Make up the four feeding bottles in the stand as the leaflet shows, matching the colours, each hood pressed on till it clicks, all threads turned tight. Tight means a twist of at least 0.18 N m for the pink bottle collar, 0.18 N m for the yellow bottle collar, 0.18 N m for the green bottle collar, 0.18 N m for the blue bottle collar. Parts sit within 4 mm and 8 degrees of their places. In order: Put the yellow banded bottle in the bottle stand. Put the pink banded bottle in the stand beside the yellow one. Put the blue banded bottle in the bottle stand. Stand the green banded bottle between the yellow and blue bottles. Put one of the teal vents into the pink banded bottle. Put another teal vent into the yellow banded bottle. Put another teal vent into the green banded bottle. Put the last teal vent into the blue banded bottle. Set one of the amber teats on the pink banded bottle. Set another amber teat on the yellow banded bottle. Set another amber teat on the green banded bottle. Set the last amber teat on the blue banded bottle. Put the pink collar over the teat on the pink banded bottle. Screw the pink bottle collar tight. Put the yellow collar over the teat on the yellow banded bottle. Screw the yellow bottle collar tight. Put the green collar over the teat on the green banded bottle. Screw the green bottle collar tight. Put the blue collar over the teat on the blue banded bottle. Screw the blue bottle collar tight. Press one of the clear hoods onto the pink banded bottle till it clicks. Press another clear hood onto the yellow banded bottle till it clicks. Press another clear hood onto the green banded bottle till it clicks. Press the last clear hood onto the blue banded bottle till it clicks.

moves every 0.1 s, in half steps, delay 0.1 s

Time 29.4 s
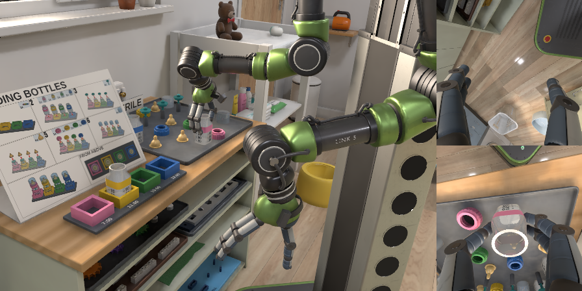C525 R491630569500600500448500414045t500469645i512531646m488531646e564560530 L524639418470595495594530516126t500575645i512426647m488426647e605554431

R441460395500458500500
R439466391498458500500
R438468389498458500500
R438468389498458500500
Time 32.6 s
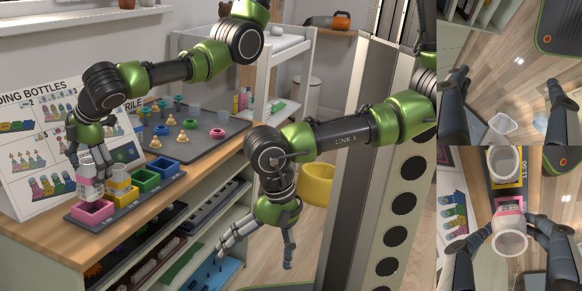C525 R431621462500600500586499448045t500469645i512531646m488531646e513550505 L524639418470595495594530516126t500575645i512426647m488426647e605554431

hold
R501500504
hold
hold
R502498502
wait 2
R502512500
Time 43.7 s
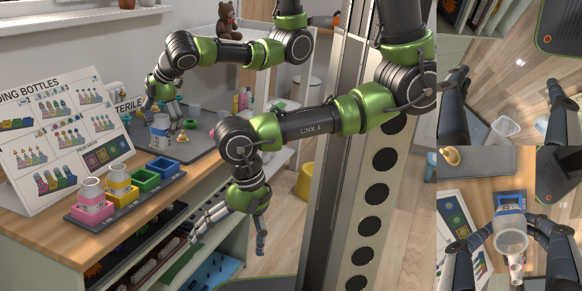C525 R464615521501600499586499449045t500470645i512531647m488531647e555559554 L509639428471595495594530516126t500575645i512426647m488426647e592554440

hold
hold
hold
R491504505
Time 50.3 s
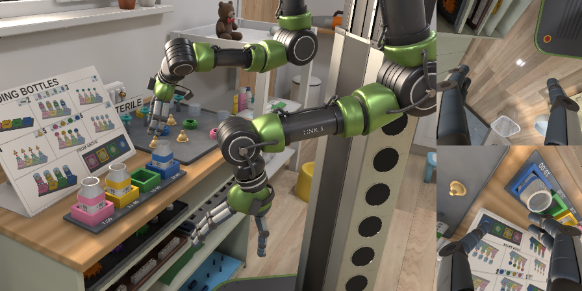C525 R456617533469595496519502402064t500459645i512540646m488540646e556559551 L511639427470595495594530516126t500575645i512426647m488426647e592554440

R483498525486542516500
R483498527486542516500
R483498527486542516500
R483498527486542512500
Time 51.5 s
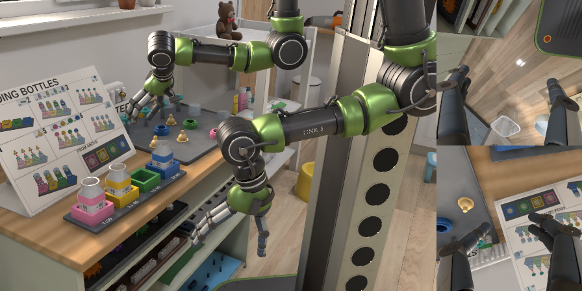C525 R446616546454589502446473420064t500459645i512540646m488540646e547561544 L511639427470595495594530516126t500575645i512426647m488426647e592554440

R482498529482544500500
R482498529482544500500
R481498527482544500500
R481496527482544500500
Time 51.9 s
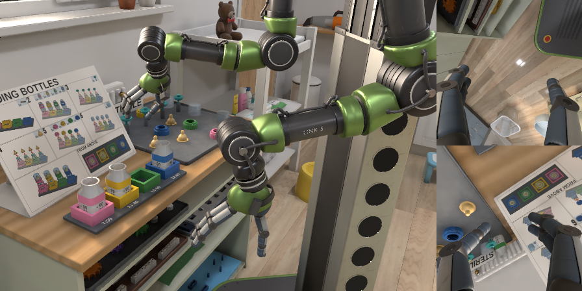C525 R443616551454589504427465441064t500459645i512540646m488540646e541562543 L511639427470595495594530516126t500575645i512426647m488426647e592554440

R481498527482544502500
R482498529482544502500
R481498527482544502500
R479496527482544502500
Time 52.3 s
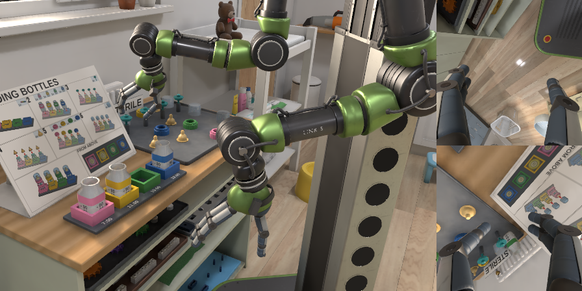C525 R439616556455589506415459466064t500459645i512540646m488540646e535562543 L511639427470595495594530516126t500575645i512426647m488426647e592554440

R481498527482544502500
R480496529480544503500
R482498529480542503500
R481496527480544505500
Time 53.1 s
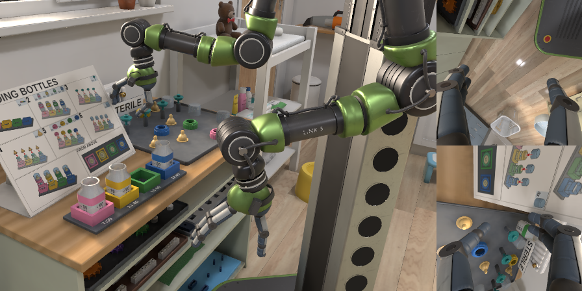C525 R432615566456589510414455523064t500459645i512540646m488540646e525561546 L511639427470595495594530516126t500575645i512426647m488426647e592554440

R481496527480544505500
R481496527480544505500
R481496527480544505500
R482496529483544506500
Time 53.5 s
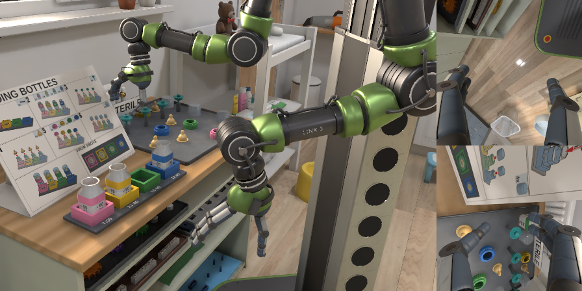C525 R429615570456589511425457550064t500459645i512540646m488540646e522560548 L511639427470595495594530516126t500575645i512426647m488426647e592554440

R484498528483544506500
R483498527481542507500
R481496527481542507500
R481498527480542503500
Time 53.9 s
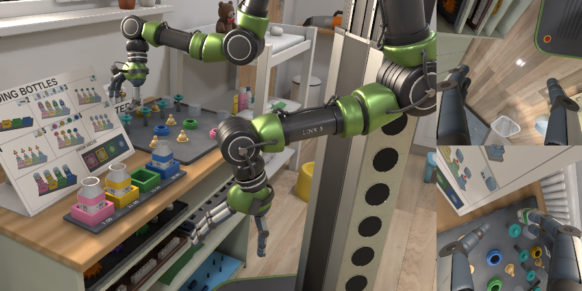C525 R425615575456589513442461572064t500459645i512540646m488540646e519560550 L511639427470595495594530516126t500575645i512426647m488426647e592554440

R481496527482544500500
R481496527479542497500
R483496525481540495500
R490498517485528496500
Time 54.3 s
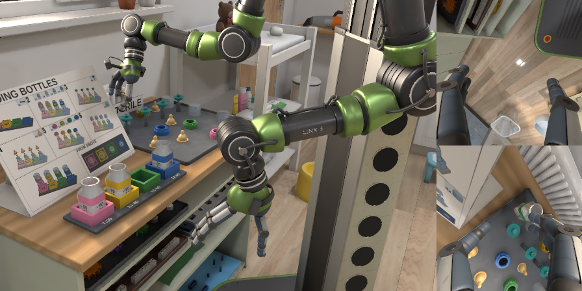C525 R422614580460591513463471588064t500459645i512540646m488540646e515559553 L511639427470595495594530516126t500575645i512426647m488426647e592554440

R495498507494514497500
R500498502
hold
hold
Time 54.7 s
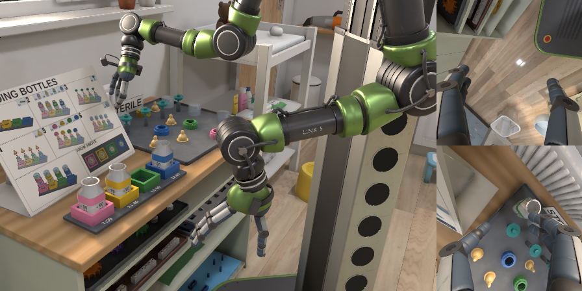C525 R421615582464592513471476593064t500459645i512540646m488540646e514558554 L511639427470595495594530516126t500575645i512426647m488426647e592554440

hold
hold
R495498509494514497500
R488496516487528494500
R483496525483540490500
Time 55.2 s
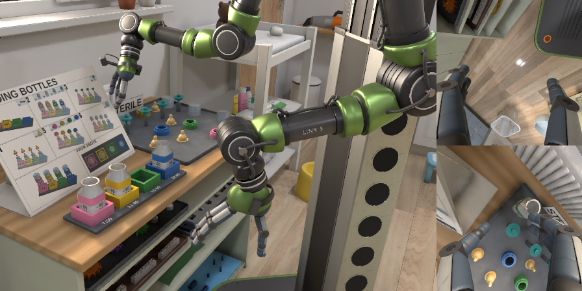C525 R420614583466593512477479595064t500459645i512540646m488540646e512558555 L511639427470595495594530516126t500575645i512426647m488426647e592554440

R483498525482542488500
R481498525482542488500
R483498525482542488500
R483496527484544488500
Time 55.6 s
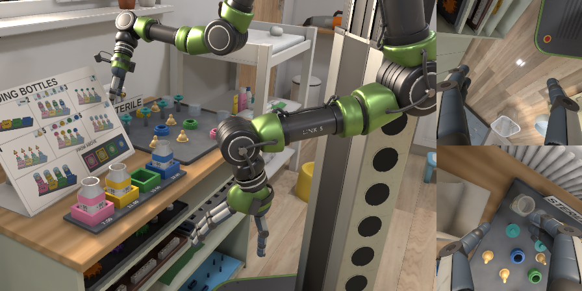C525 R416614587475597509501491600064t500459645i512540646m488540646e506555559 L511639427470595495594530516126t500575645i512426647m488426647e592554440

R483496527486544488500
R481496525486544488500
R481498525486544488500
R481500525488544487500
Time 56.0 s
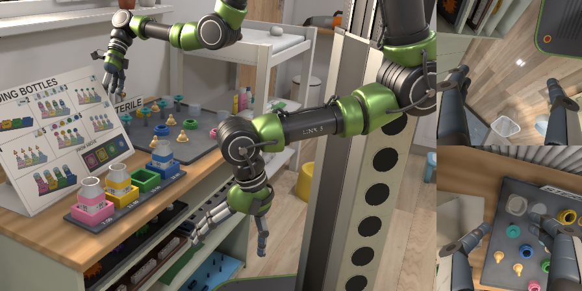C525 R413614592485599506527498596064t500459645i512540646m488540646e501552563 L511639427470595495594530516126t500575645i512426647m488426647e592554440

R483500525490544487500
R481500525490544487500
R483502523490542487500
R485506520492538487500
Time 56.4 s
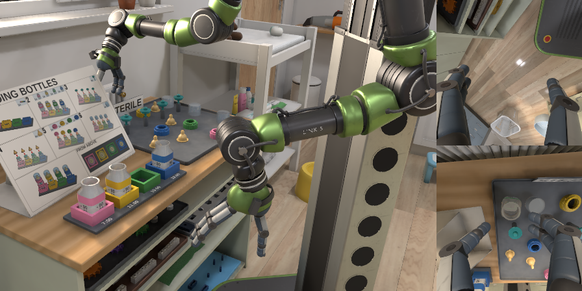C525 R410615596495600502551501586064t500459645i512540646m488540646e496549567 L511639427470595495594530516126t500575645i512426647m488426647e592554440

R490510514494532489500
R497518508
R500524502500510498500
R502522500
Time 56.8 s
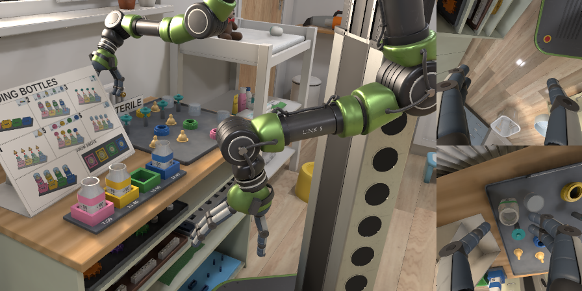C525 R408618598500600500563500577064t500459645i512540646m488540646e493547569 L511639427470595495594530516126t500575645i512426647m488426647e592554440

R502514498
R502506498
hold
hold
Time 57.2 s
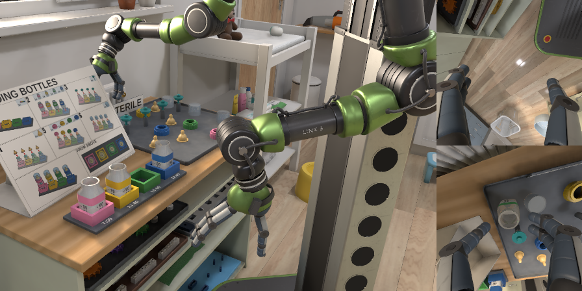C525 R408620598500600500564500577064t500459645i512540646m488540646e493547569 L511639427470595495594530516126t500575645i512426647m488426647e592554440

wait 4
R504496497
hold
hold
hold
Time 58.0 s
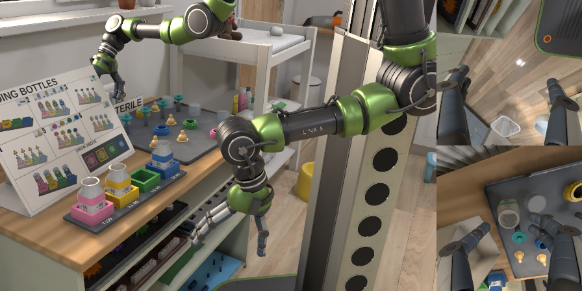C525 R409620598500600500564500577064t500459645i512540646m488540646e493547569 L511639427470595495594530516126t500575645i512426647m488426647e592554440

R502516498500492500500
R503534495500486500500t500505500i500496500m500496500
R503554495t500502500i500498500m500498500
R501562496t500506500i500495500m500495500
R502560498t500500501i500499500m500499500
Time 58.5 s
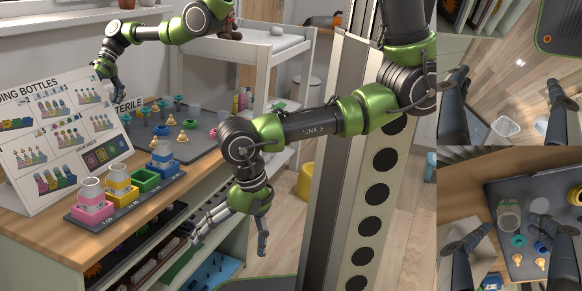C525 R409627598500600500559500581059t500462645i512538646m488538646e490544571 L511639427470595495594530516126t500575645i512426647m488426647e592554440

R502550498t500504500i500496500m500496500
R502534500t500505500i500495500m500495500
R502522500
Rt500505500i500495500m500495500
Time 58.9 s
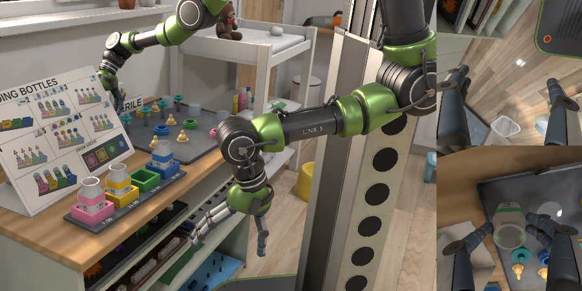C525 R409635598500600500559500581051t500466645i512534646m488534646e486541573 L511639427470595495594530516126t500575645i512426647m488426647e592554440

Rt500505500i500495500m500495500
Rt500499500i500501500m500499500
Rt500506498i500496499m500496499
Rt500512497i500491498m500491498
Rt500518495i500487497m500488497
Rt500516496
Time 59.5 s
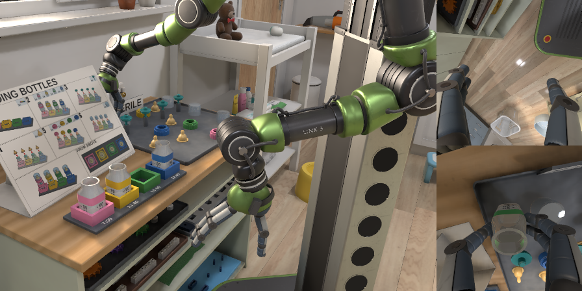C525 R409636598500600500559500581046t500469645i512532646m488531646e486541573 L511639427470595495594530516126t500575645i512426647m488426647e592554440

R502496498t500516496i500487497m500487497
R502484498500496502500i500486497
R502470498503490504500
R504462497505478505500
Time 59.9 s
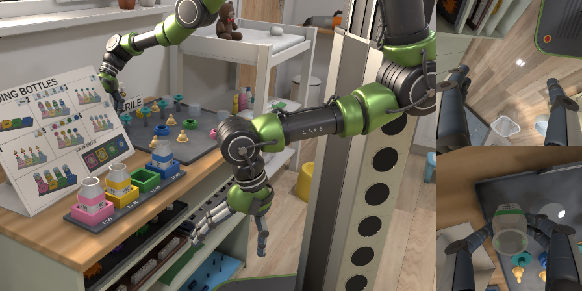C525 R409635597499600500558500582045t500470645i512531646m488531646e487542572 L511639427470595495594530516126t500575645i512426647m488426647e592554440

R506462497505468509500
R506462497508460511500
R505464495508456511500
R505464495510456511500
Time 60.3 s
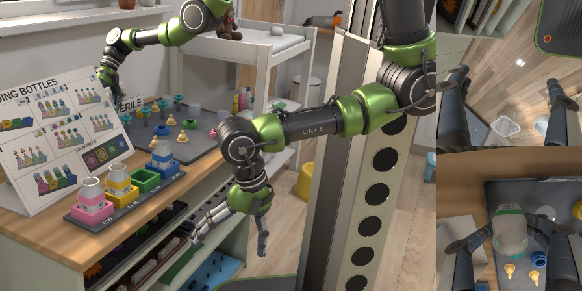C525 R409629597494600503541500591045t500470645i512531646m488531646e491545570 L511639427470595495594530516126t500575645i512426647m488426647e592554440

R507466493510456511500
R507466491510456511500
R509466491512456511500
R511466488514456510500
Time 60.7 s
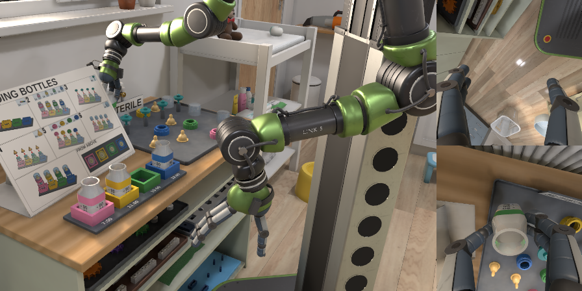C525 R410623596486599506516496599045t500470645i512531646m488531646e494548568 L511639427470595495594530516126t500575645i512426647m488426647e592554440

R510466486514456510500
R512468484514456510500
R514470484516458510500
R516474482515458508500
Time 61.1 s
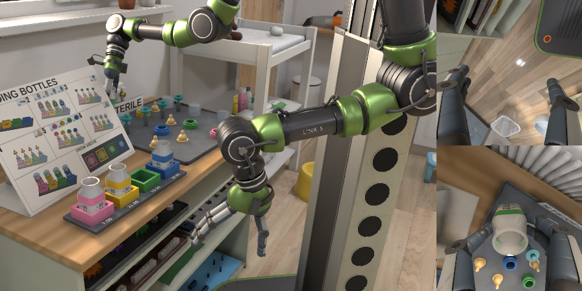C525 R411618594477597509490488599045t500470645i512531646m488531646e498551564 L511639427470595495594530516126t500575645i512426647m488426647e592554440

R517476479517458508500
R517478475517458508500
R519480473517458510500
R521484473517458508500
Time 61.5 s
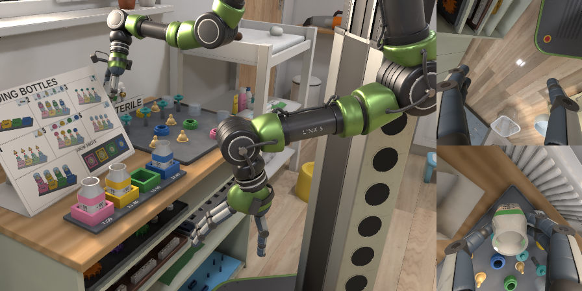C525 R413614591469594512466477591045t500470645i512531646m488531646e502554560 L511639427470595495594530516126t500575645i512426647m488426647e592554440

R521488473519458507500
R522492471521458507500
R522494471521460507500
R524496468519460503500
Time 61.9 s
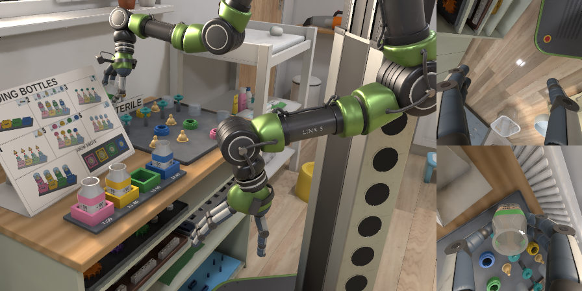C525 R417612586461591514446465576045t500470645i512531646m488531646e508556555 L511639427470595495594530516126t500575645i512426647m488426647e592554440

R524496468518458502500
R526500466518458498500
R524498466518458496500
R525500464517458494500
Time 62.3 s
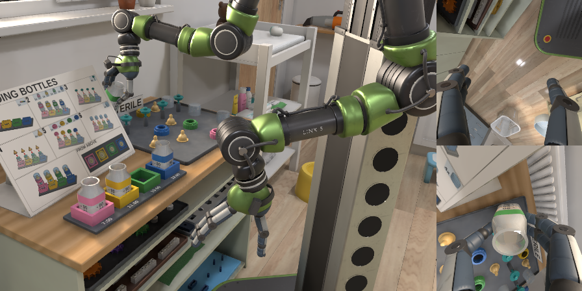C525 R420612581457589514429457556045t500470645i512531646m488531646e513558552 L511639427470595495594530516126t500575645i512426647m488426647e592554440

R525500464518458496500
R527500464518458496500
R527500464518458496500
R525500464520456495500
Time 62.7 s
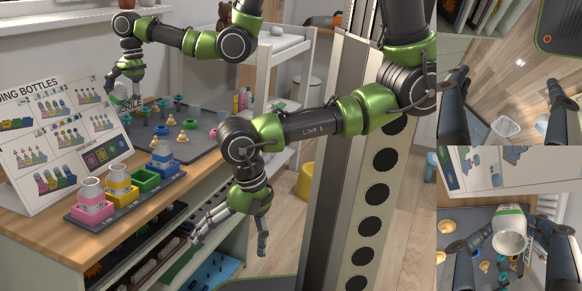C525 R424612575456589512417455532045t500470645i512531646m488531646e518560548 L511639427470595495594530516126t500575645i512426647m488426647e592554440

R525500464520456495500
R525500464518458496500
R525500464518458496500
R525500464518458496500
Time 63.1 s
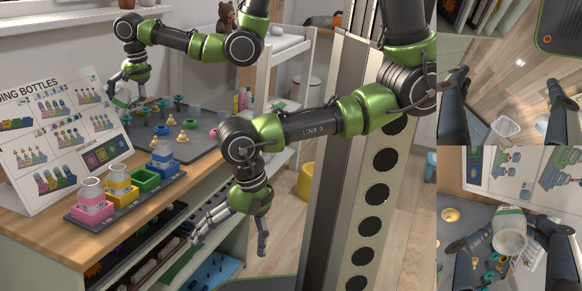C525 R429612568456589511411455504045t500470645i512531646m488531646e523561546 L511639427470595495594530516126t500575645i512426647m488426647e592554440

R525500464518456496500
R525500464518458496500
R523500464518458496500
R523500462516458498500
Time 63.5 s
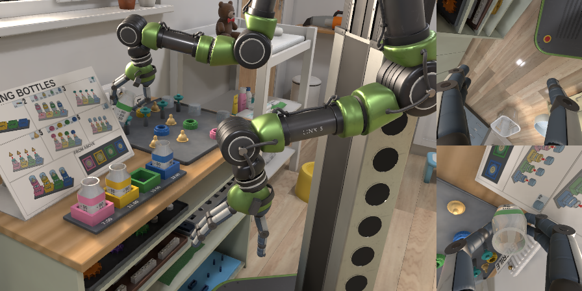C525 R433612562456589509412459476045t500470645i512531646m488531646e528561544 L511639427470595495594530516126t500575645i512426647m488426647e592554440

R523500462516456498500
R523500462516456498500
R523500462518456498500
R523500462516456500500
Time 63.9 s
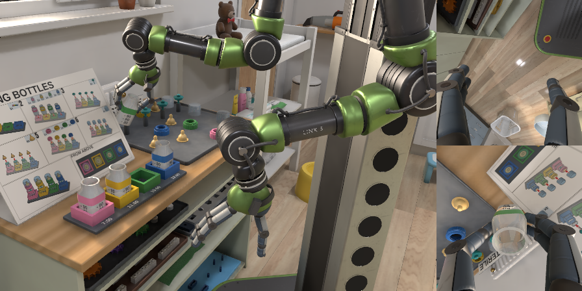C525 R436613556455589506421464450045t500470645i512531646m488531646e534562543 L511639427470595495594530516126t500575645i512426647m488426647e592554440

R523502463516456500500
R521500463516456500500
R521500463516456500500
R519500463516456500500
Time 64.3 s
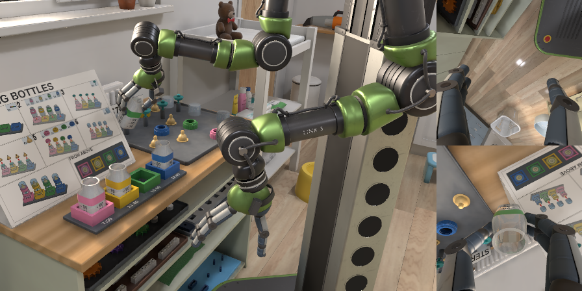C525 R440613549455589503437471428045t500470645i512531646m488531646e541562543 L511639427470595495594530516126t500575645i512426647m488426647e592554440

R519502463516456500500
R521502463516458500500
R519500461516458500500
R519500461516456500500
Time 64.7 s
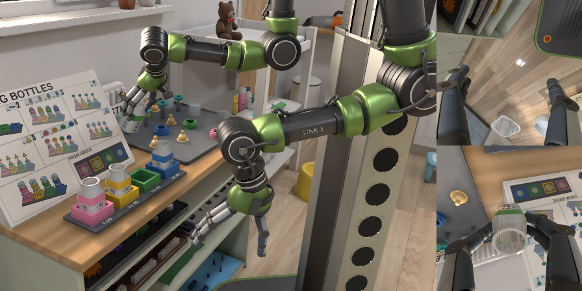C525 R443613542454589500458479412045t500470645i512531646m488531646e546561545 L511639427470595495594530516126t500575645i512426647m488426647e592554440

R519500461514456502500
R519502463514456502500
R517502461514456502500
R517500459516456498500
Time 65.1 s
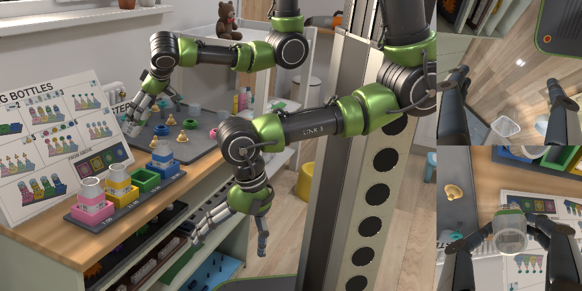C525 R446613536454589497483488402045t500470645i512531646m488531646e551560548 L511639427470595495594530516126t500575645i512426647m488426647e592554440

R515500460516456496500
R512500458515456494500
R512502458513458490500
R512500456512458486500
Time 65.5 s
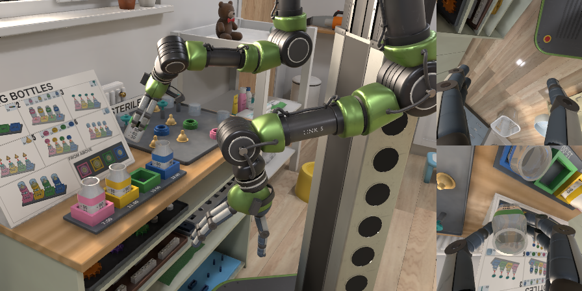C525 R449614528458591494510497401045t500470645i512531646m488531646e552560550 L511639427470595495594530516126t500575645i512426647m488426647e592554440

R510500458512462486500
R506500471509472489500
R504500485
hold
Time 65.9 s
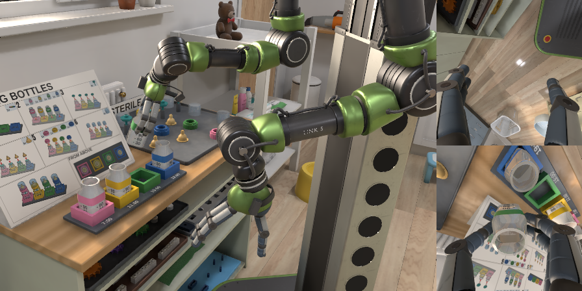C525 R451614522467594492530502405045t500470645i512531646m488531646e550560550 L511639427470595495594530516126t500575645i512426647m488426647e592554440

hold
hold
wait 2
R498500500
hold
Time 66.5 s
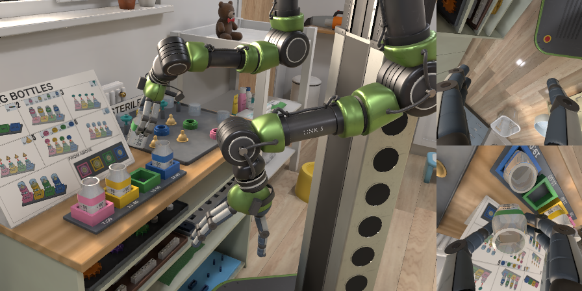C525 R451614522468594492531502405045t500470645i512531646m488531646e550560550 L511639427470595495594530516126t500575645i512426647m488426647e592554440

hold
R502500502
hold
hold
R502498486505486495500
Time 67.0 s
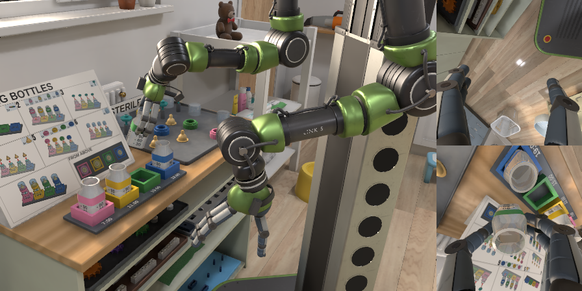C525 R450614522468594492531502405045t500470645i512531646m488531646e550560550 L511639427470595495594530516126t500575645i512426647m488426647e592554440

R504500469511472488500
R506500457514462484500
R508500455512460482500
R508500455512458482500
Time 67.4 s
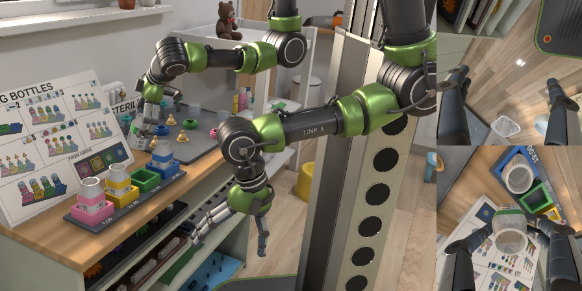C525 R451614517475597493545505411045t500470645i512531646m488531646e547561549 L511639427470595495594530516126t500575645i512426647m488426647e592554440

R508502455512458482500
R508504455512458482500
R506502455510458484500
R506504455510458483500
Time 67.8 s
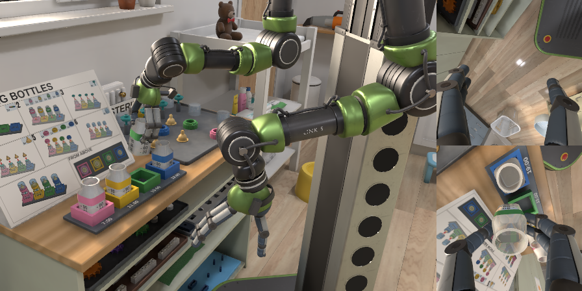C525 R453615509487599495567505426045t500470645i512531646m488531646e542561547 L511639427470595495594530516126t500575645i512426647m488426647e592554440

R506506457508458483500
R505510463508464485500
R506516473507470489500
R504522483503482494500
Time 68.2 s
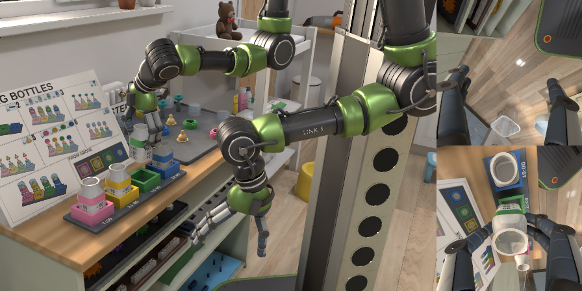C525 R454616502498600499583501444045t500470645i512531646m488531646e538562544 L511639427470595495594530516126t500575645i512426647m488426647e592554440

R503528494
R502524500t500515497m500487497
R502516502
hold
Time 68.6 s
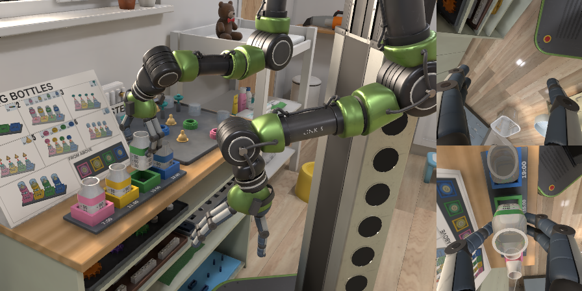C525 R454621500500600500586500449045t500470645i512531646m488531646e538562544 L511639427470595495594530516126t500575645i512426647m488426647e592554440

hold
hold
R500514500
R498528500
